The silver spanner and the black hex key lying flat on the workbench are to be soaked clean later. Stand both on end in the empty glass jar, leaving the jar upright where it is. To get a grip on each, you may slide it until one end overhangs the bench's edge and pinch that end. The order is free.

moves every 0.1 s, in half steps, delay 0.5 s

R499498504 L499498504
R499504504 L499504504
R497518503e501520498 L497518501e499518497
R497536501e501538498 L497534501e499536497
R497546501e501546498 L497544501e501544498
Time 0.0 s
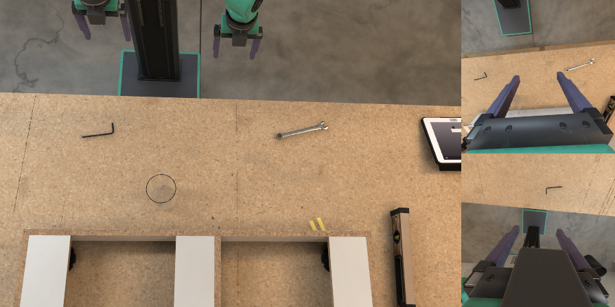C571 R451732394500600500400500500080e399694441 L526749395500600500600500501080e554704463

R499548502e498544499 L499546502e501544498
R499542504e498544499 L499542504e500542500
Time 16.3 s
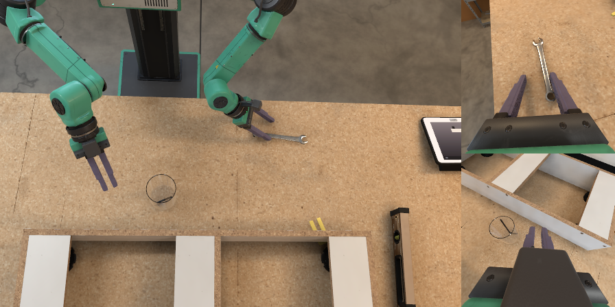C571 R448773314530569435409500458013e393737418 L562820374573567485480500402051e552738435

hold
hold
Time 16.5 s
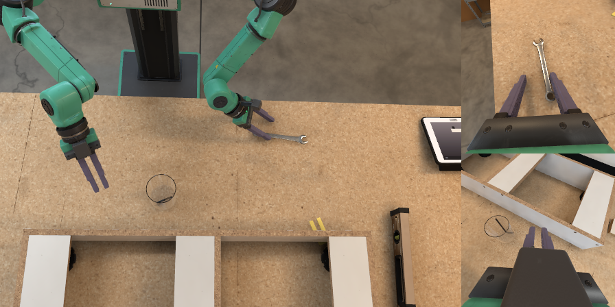C571 R447773313530569435409500458013e392737418 L562820374573567485480500402051e552738435

hold
hold
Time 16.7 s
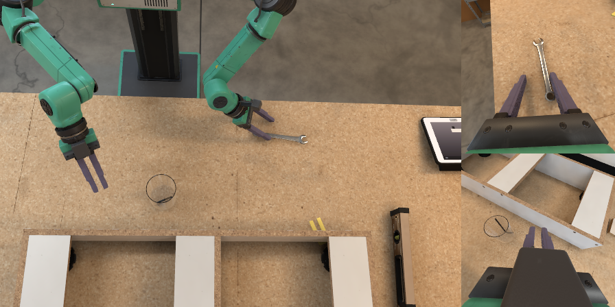C571 R447773313530569435409500458013e393737418 L562820374573567485480500402051e552738435

R501500503
hold
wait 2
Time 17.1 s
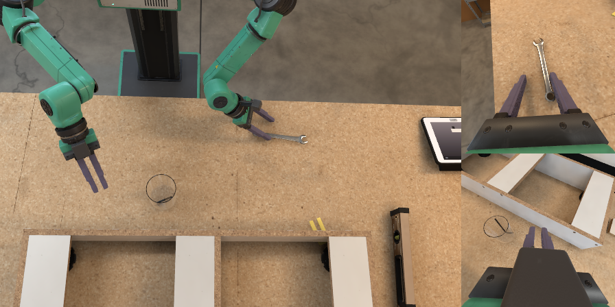C571 R447773313530570435409499458013e393737418 L562820374573567485480500402051e552738435

L496498494500496500500
L493498485500490500500
L490500479500490500500
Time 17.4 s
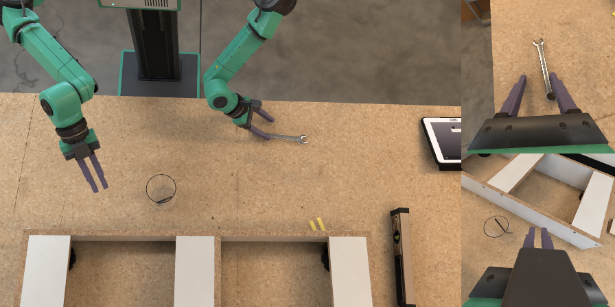C571 R447773313530570435409499458013e393737418 L562820374573567485480500402051e552738435

L490500481500490500500
L493498489
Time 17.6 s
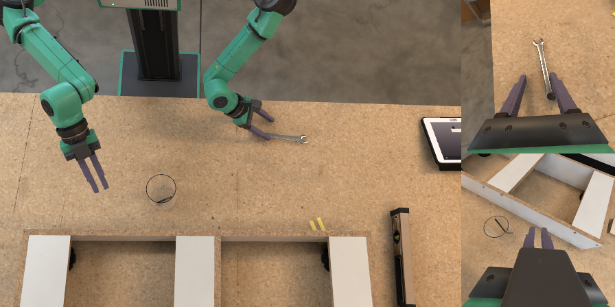C571 R447773313530570435409499458013e393737418 L562820374573567486480500402051e552738435

hold
hold
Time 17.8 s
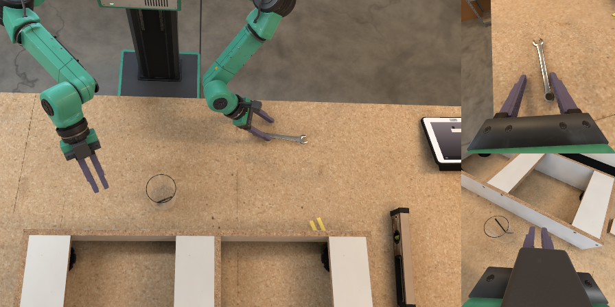C571 R447773313530569435409499458013e393737418 L561820371574567489485500401051e550738432

L501498504
hold
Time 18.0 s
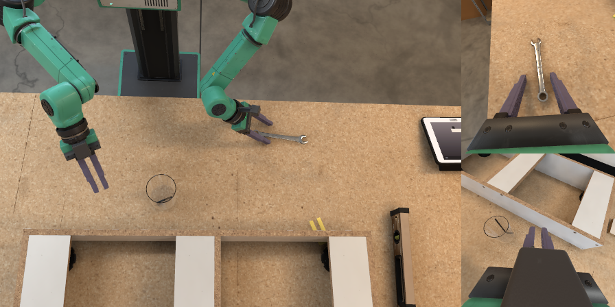C571 R447773313530570435409499458013e393737418 L560820370574567491487500401051e547739430

hold
L497498501498500499460
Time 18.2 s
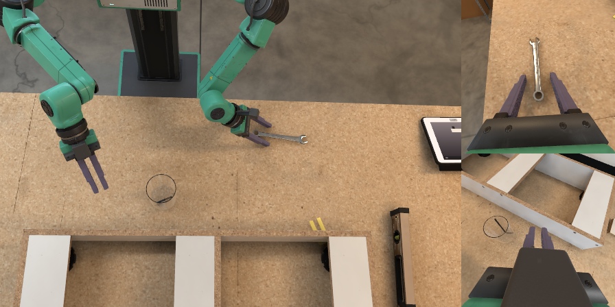C571 R447773313530570435409500458013e393737418 L560820369574567491488500401051e547739429

L499498502498500499460
L499498502500500500460
